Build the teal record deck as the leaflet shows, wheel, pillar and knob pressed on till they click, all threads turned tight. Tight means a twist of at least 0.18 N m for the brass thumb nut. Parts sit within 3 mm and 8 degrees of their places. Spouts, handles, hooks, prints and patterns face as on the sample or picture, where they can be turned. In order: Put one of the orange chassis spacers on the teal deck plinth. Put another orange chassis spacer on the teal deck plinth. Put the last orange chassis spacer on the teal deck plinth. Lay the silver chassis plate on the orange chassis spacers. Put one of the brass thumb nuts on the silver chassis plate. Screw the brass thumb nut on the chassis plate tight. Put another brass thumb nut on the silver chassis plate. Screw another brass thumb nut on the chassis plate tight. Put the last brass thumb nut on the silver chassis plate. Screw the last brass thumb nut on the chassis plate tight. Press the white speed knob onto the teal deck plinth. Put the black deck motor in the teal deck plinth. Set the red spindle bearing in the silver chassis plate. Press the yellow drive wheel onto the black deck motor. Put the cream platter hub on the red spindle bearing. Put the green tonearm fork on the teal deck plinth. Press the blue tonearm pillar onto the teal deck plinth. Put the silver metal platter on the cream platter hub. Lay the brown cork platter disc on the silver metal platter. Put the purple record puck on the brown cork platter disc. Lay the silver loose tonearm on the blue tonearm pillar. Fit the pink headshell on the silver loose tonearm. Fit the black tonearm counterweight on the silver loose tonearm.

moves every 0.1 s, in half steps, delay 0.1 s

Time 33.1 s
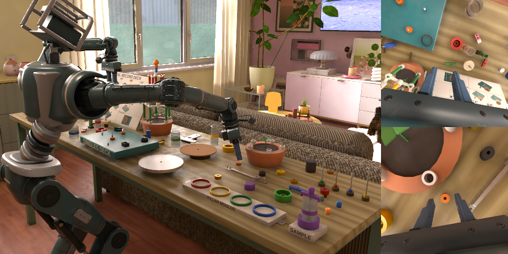C515 R549633620525597499500499400042e485557569 L401579734499600500428499570032e328529745

R498528501
R498522501e500512500
R500514500e499516496
R500508500e499510498
hold
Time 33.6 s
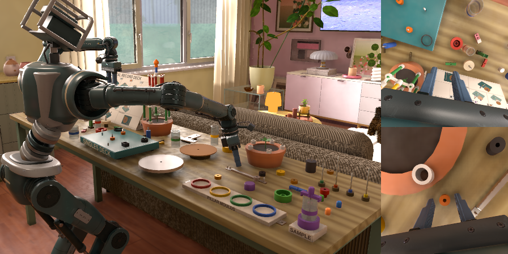C515 R549638620525597499500499400042e486560570 L401579734499600500428499570032e328529745

hold
hold
R500500500500500500471
hold
hold
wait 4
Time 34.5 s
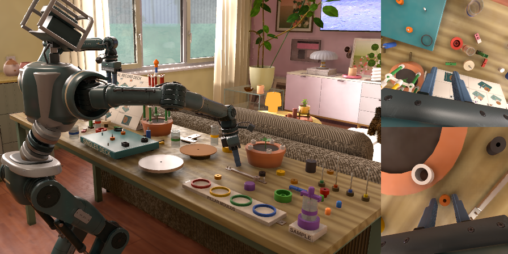C515 R549638620525597499500499400023e486560570 L401579734499600500428499570032e328529745

hold
hold
hold
hold
R500500500500500500490
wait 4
R489476505500494500500
R475454513500488500500
R445452525500482500500
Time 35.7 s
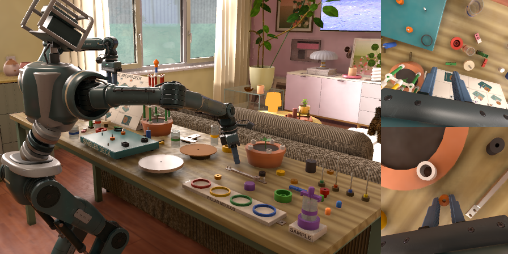C515 R546633621525597500505499400021e485558567 L401579734499600500428499570032e328529745

R417462539500474500500
R403468547500468500500
R393472550501462502500
R390474553501458502500e494490487
R390474553500456500500e497486497
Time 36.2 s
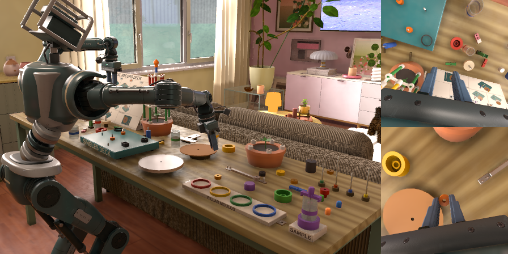C515 R520624634524597508536499407021e482556560 L401579734499600500428499570032e328529745

R388474553501454502500e500484506
R388474553501452502500
R388474553501450502500
R388476553501448502500
R388480553501448502500
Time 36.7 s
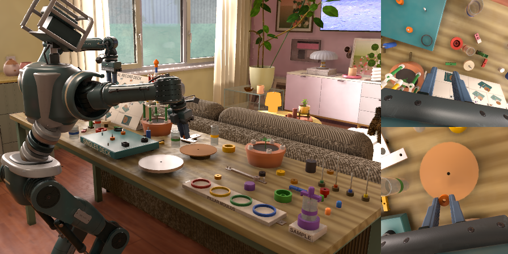C515 R489617649518597518574499433021e483552564 L401579734499600500428499570032e328530744

R386484552500448500500
R386486552500446500500e514472567
R386488552501446502500e509468580
R386492552501448502500
R386496552501450502500
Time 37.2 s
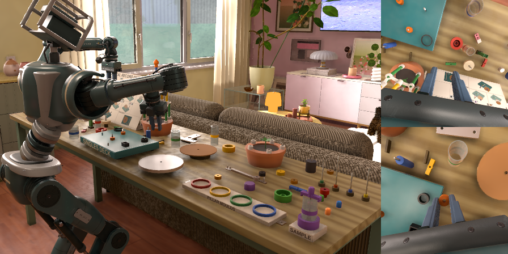C515 R457613664506597524598499478021e486545584 L401579734499600501428499570032e328529745

R387498551501450502500
R386500552501450502500e487484611
R386500552500454500500e478484616
R387500549500456500500e469490614
R387500549501458502500e460496610
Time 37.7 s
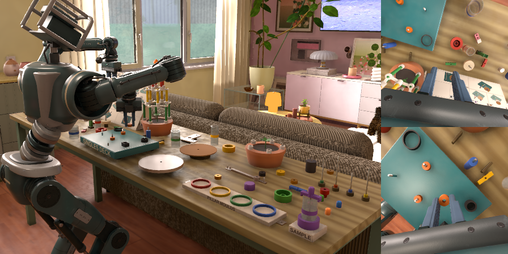C515 R425613678495597524597499524021e482541616 L401579734499600500428499570032e328529745

R387500549501460502500e454500606
R393502548502466501500e444504600
R406506542502472501500
R432520531500478500500
R460532519500484500500
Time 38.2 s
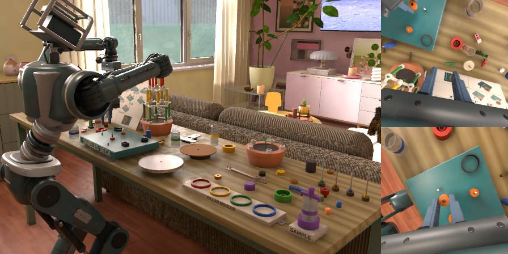C515 R398615690488597521585500552021e468543641 L401579734499600501428499570032e328529745

R482524509
hold
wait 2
R500500500
R499504498
R499508498
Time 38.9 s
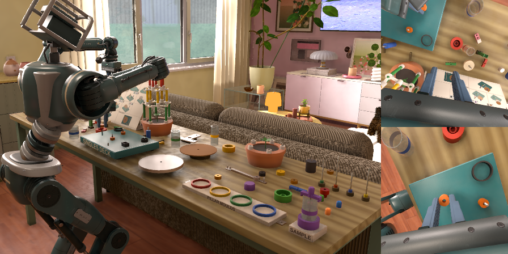C515 R396618691487597521584500555021e466545643 L401579734499600500428499570032e328529745

R500512500
R500512500
R500510500
R500510500
R500510500
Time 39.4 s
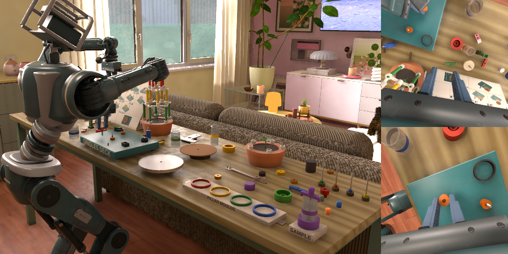C515 R396621691487597521583500555021e466546644 L401579734499600500428499570032e328529745

R500510500
R500512500
R500512500
R500510500
R500510500
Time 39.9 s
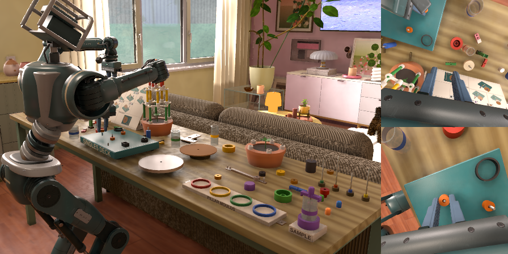C515 R396624691487597521583500555021e466548645 L401579734499600500428499570032e328529745

R500512500
R500500500
hold
hold
hold
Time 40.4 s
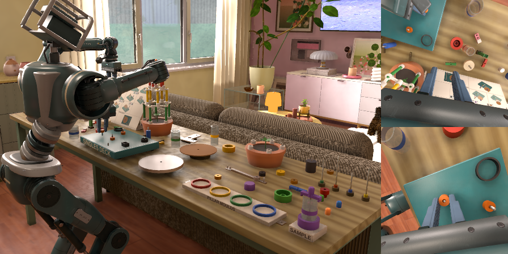C515 R396624691487597521584499555021e466548645 L401579734499600500428499570032e328529745

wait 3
R499498498498500501500
R499496498
R499498498498500501500
R499502498
R499506498
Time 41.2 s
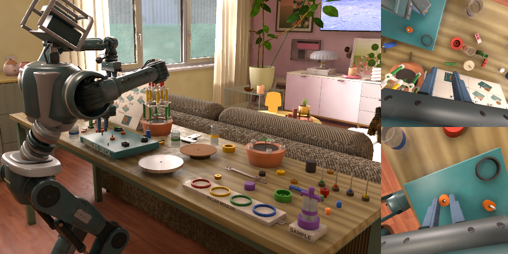C515 R396624691487597520584500555021e466548645 L401579734499600500428499570032e328529745

R499510498
R499512498
R500500500
hold
hold
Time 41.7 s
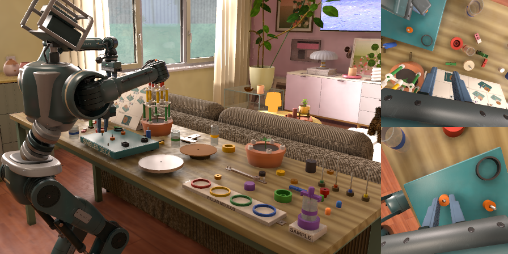C515 R396624691486597520584500555021e466548645 L401579734499600500428499570032e328529745

hold
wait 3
R502502499
hold
R500502500
hold
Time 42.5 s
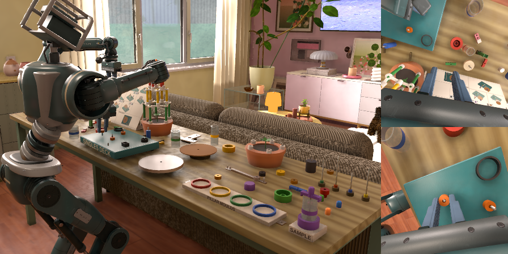C515 R396624691487597520584500555021e466548645 L401579734499600500428499570032e328529745

R498502501
R498502499
hold
hold
R499502496500500500500
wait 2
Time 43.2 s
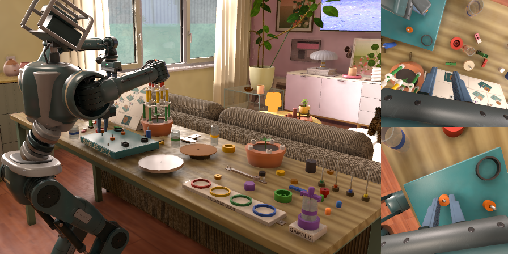C515 R396624691487597521584500555021e466548645 L401579734499600500428499570032e328529745

R501502498
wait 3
R502502499
hold
R500502500
R500502500
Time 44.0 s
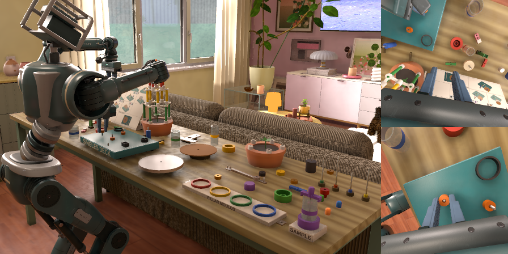C515 R396624691487597520584500555021e466548645 L401579734499600500428499570032e328529745

hold
hold
R500504500
R499510498
R499514498
R500500500
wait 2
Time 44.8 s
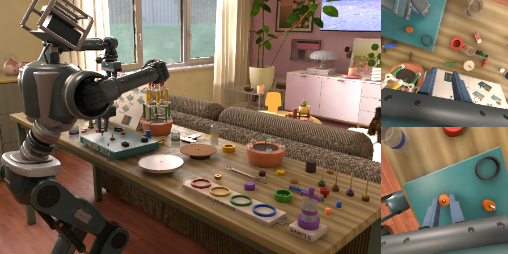C515 R396625691487597520584500555021e466549645 L401579734499600500428499570032e328529745

hold
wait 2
R500500500502498499500
R498502501
hold
hold
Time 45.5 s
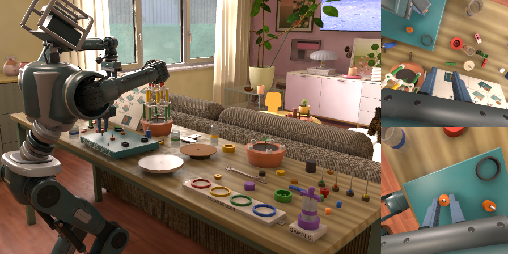C515 R396625691487597521583499556021e466549645 L401579734499600500428499570032e328529745

R498500501
R496500501
R496500499
R495500497501500502500
hold
R496500495
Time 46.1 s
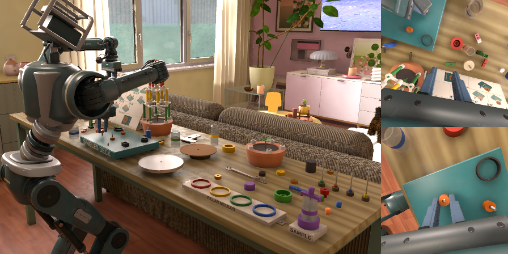C515 R396625691487597521583499555021e466548645 L401579734499600500428499570032e328529745

R498500494
hold
R499500496
R501500496
R501500498
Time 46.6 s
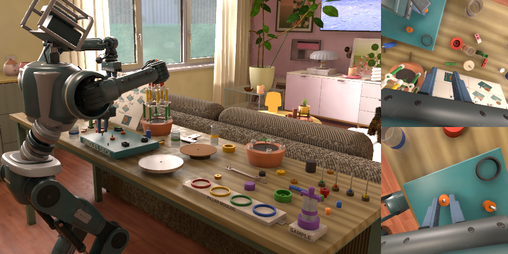C515 R396625691487597521583499555021e466549644 L401579734499600500428499570032e327529745

hold
R500500500
hold
hold
R500502500
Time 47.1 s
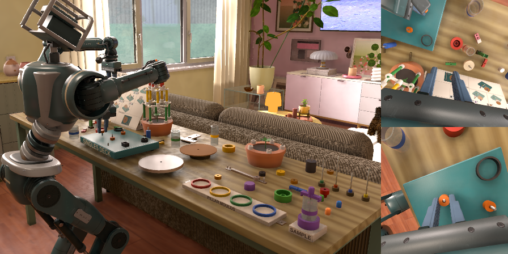C515 R396625691486597521583500555021e466549644 L401579734499600500428499570032e328529745

R498506499
R498510499
R498512499
R499512498
R499512498
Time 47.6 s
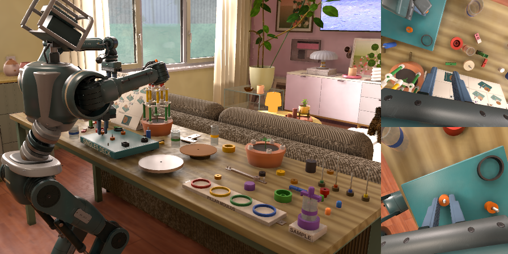C515 R396627691487597521583499555021e466550645 L401579734499600500428499570032e328529745

R499512498
R499510498
R498508499
R499500498
hold
hold
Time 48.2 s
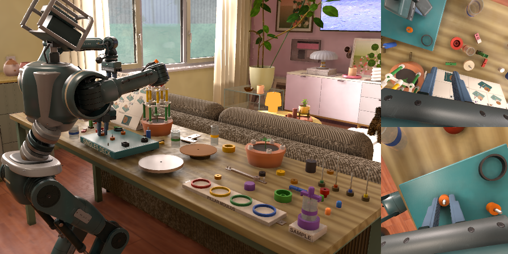C515 R396629691487597521583500555021e466551645 L401579734499600500428499570032e328529745

hold
hold
hold
R499500498500500500525
hold
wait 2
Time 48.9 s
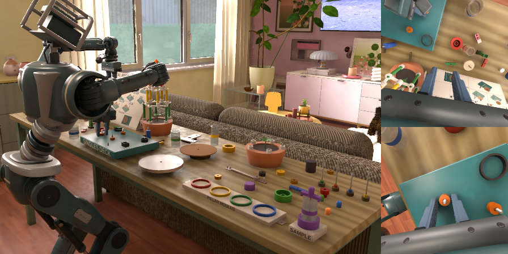C515 R396629690487597521583499555039e466551645 L401579734499600500428499570032e328529745

hold
hold
R502488501500502500500
R509464502498504501500
R528444503498510499500
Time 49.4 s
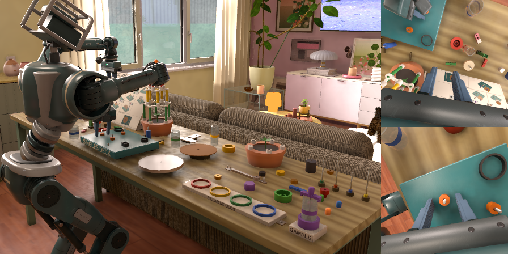C515 R396626691487597521584500554046e467549644 L401579734499600500428499570032e328529745

R558436507497518497500
R588438511495528497500
R605444513493534498500
R614452515493538498500
R620462515491540498500
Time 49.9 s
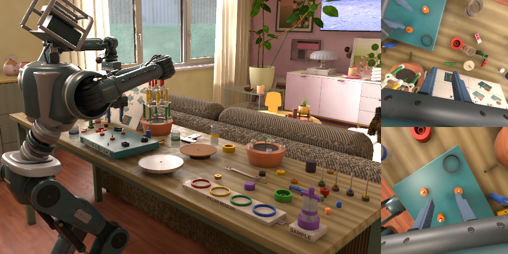C515 R418610693493598519594500533046e475541630 L401579734499600500428499570032e327529745

R622474515491544498500
R624484514491546496500e514492467
R624494514489546499500e510496477
R624504514490546501500
R623516512490546501500
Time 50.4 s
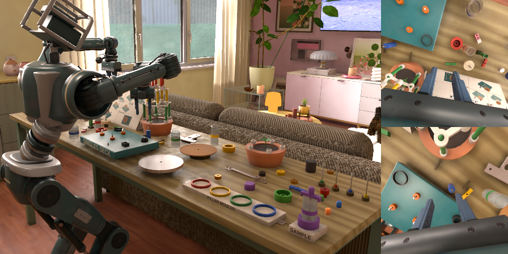C515 R452605697500599511600501491046e480541621 L401579734499600500428499570032e327529745

R620524513492544500500
R616536514492542500500
R612548515492540502500
R605558513494536502500
R594564512494532502500
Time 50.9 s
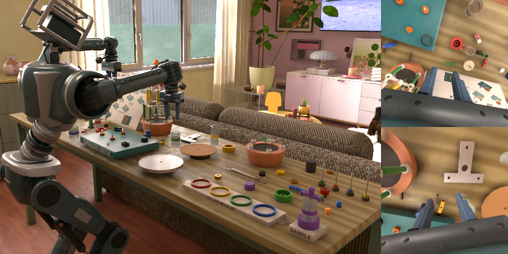C515 R485614700501600502587501451046e480550625 L401579734499600500428499570032e327529745

R573562511496524501500
R546558508498516501500
R522546504499508498500
R507524502499504498500
hold
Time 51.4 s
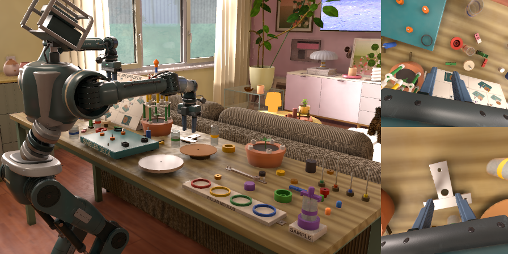C515 R499629701499600499578500437046e478559631 L401579734499600500428499570032e328529745

hold
hold
hold
R498514501502500499512
R498528501
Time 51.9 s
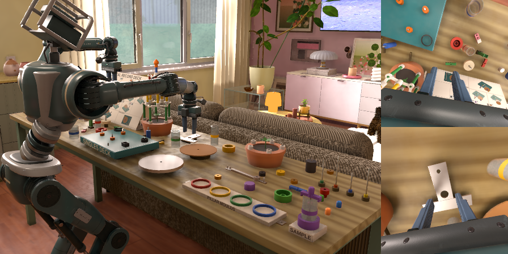C515 R499630701500600500577500437046e478560631 L401579734499600500428499570032e328529745

R500532500
R501528502
R500522500
R500516500
R500508500
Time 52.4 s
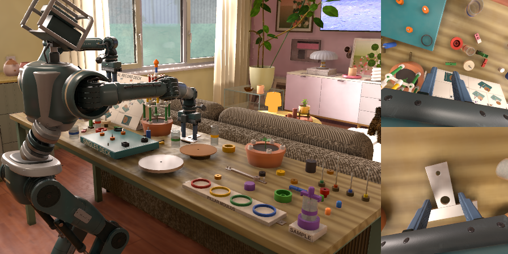C515 R499637701500600500577500437058e478564632 L401579734499600500428499570032e328529745

hold
R500500500
hold
R500500500500500500472
hold
hold
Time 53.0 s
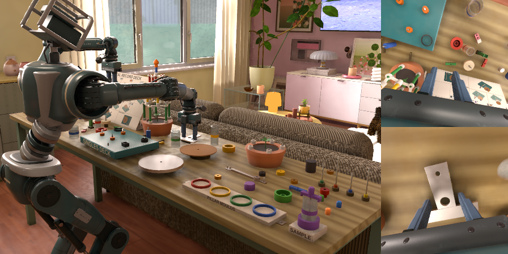C515 R499637702500600500577500437048e478564632 L401579734499600500428499570032e328529745

hold
hold
hold
hold
R500500500500500500490
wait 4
R498472501
R494442500
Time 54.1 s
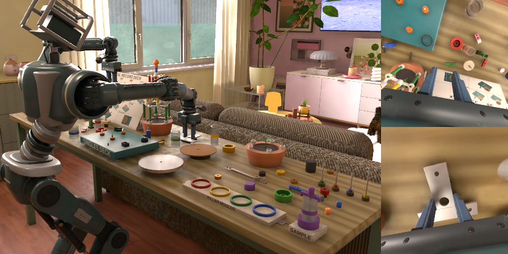C515 R499637701500600500577500437037e478563631 L401579734499600500428499570032e328529745

R476414496500502500500
R456404491500504500500
R428412486500504500500e506434469
R402432483498506501500e501440473
R385460481498506501500e497454482
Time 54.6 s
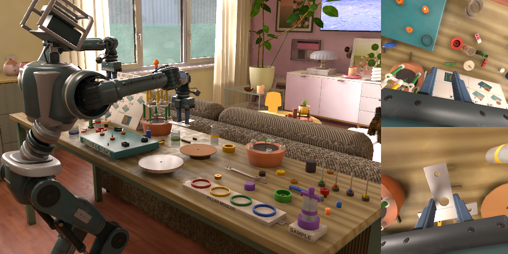C515 R486614699501600500575500434037e480547624 L401579734499600500428499570032e328529745

R378482479499506502500
R374498478501506502500
R372504479501508502500
R372506479498508501500
R372510479498506501500
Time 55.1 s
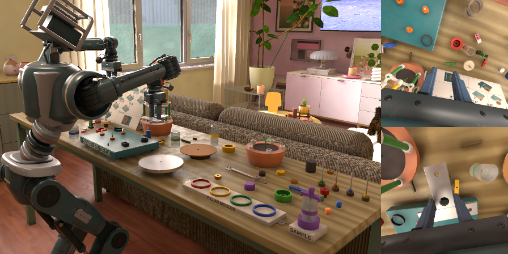C515 R452611694501600500571500429037e477540626 L401579734499600500428499570032e328529745

R374512478501506502500
R376512478501506502500
R381516481501506502500
R393522481
R424530486501502502500e464500543
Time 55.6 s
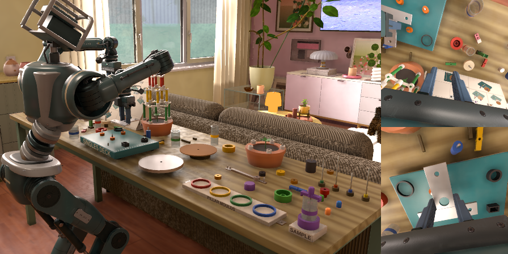C515 R418615688501600500567500426037e468538639 L401579734499600500428499570032e328529745

R454534492
R479522498500502500500
R494508500
hold
hold
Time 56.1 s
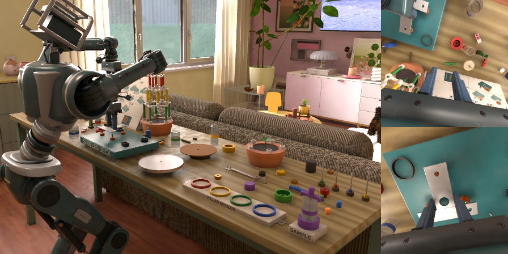C515 R409620687500600501566500425037e464538643 L401579734499600500428499570032e328529745

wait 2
R500502500
R500506500
R500510500
R501510502
R501510502
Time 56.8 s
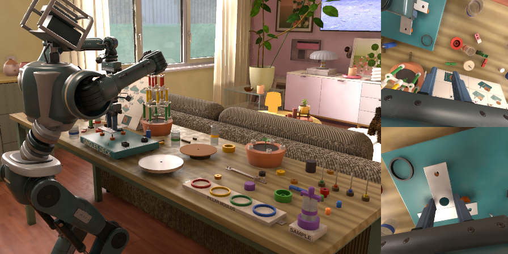C515 R409622687500600500566500425037e464539644 L401579734499600500428499570032e328529745

R500510500
R500512500
R500512500
R500510500
R500510500
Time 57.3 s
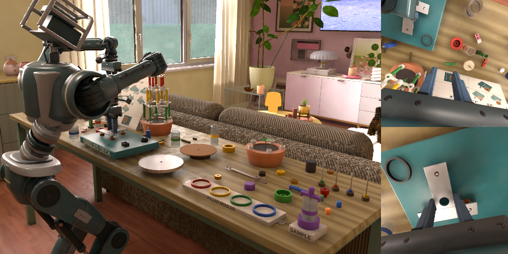C515 R409625687500600501566500425037e464541644 L401579734499600500428499570032e328529745

R500510500
R500510500
R498508501
R500500500
hold
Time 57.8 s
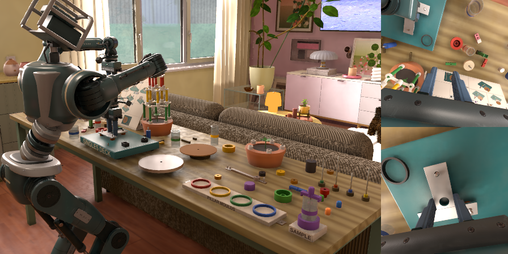C515 R409627687500600501566500425037e464542645 L401579734499600500428499570032e328529745

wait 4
R500500500500500500511
hold
R498500501
hold
hold
